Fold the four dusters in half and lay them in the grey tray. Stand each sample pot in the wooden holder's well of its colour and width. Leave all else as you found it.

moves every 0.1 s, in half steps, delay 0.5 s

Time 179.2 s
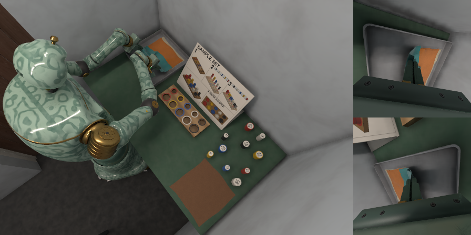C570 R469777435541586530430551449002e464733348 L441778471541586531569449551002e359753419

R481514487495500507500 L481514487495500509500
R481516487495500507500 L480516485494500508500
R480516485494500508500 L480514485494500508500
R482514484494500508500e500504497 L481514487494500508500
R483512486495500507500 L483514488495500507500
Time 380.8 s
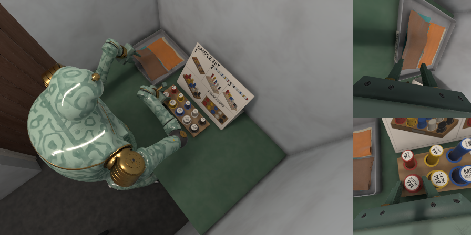C570 R481777390543582538566500425052e499737310 L439760439543585530569447550045e377761385

R531474445501510498506
R534480442499508497500
R535484440498508499503
R538486437500510500500
R541488436501510498504
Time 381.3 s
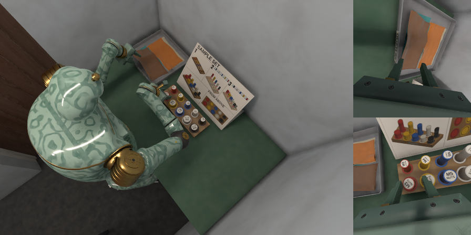C570 R485766384545582536563500422055e502737306 L439760439543585530569447550045e377761385

R543490435499508497500
R544490433498508499504
R546492434500510500500
R546492434501510498503
R546494434499508497500
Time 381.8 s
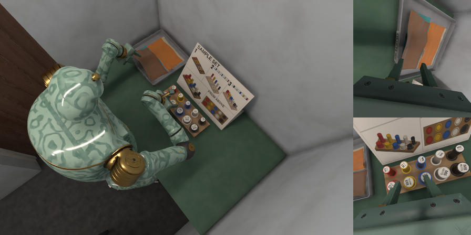C570 R494761368548581533557500418065e509738293 L439760439543585530569447550045e377761385

R547494432498508499504
R546494434500510500500
R545496436500510500500
R547496436501508498500
R545496438499508497504
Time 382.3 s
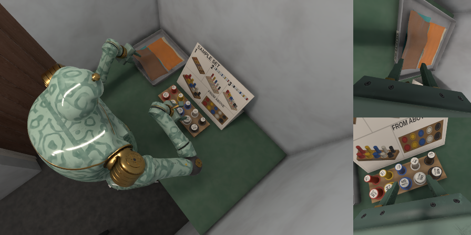C570 R508759349551581529550500413076e516734275 L439760439543585530569447550045e377761385

R544496440499508497500
R544496440500508500500
R545496438500510500500
R545496438500510500503
R546496440501508498500
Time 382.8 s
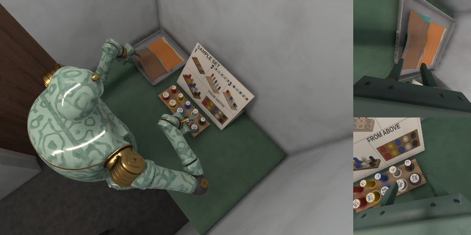C570 R519758334554580526543500410080e520726254 L439760439543585530569447550045e377761385

R546496438501508498500
R546496438501510498500
R546498440500510500503
R543498443500508500500
R541498447500506500500
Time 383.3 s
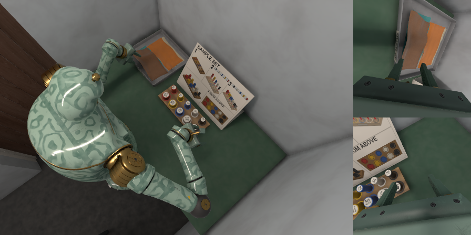C570 R531758317556580522536500407083e518713235 L439760439543585530569447550045e377761385

R536498454500506500500
R532496461501506498500
R526498465501506498500
R521500472498504499503
R517500478498504499500
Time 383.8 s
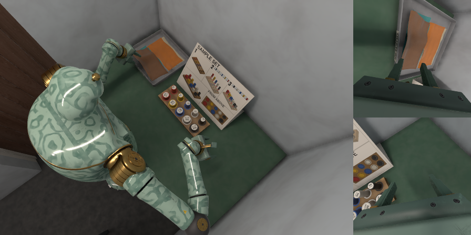C570 R544757301558580517528500404086e514698221 L439760439543585530569447550045e377761385

R513498483
hold
R501498496
R500500500
hold
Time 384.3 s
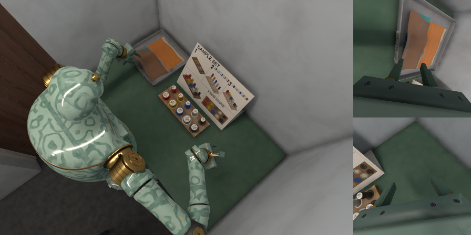C570 R551757293559579515524500403089e511691217 L439760439543585530569447550045e377761385

hold
hold
hold
hold
hold
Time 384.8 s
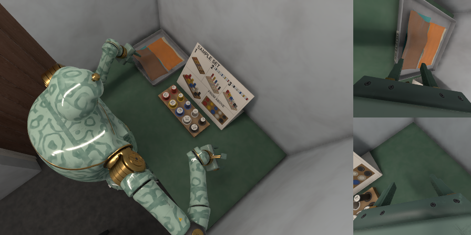C570 R551757292559579515524500403089e510689216 L439760439543585530569447550045e377761385

hold
hold
hold
hold
hold
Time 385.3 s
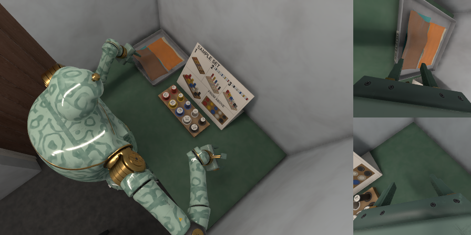C570 R551757292559579514524500403089e510689216 L439760439543585530569447550045e377761385

done
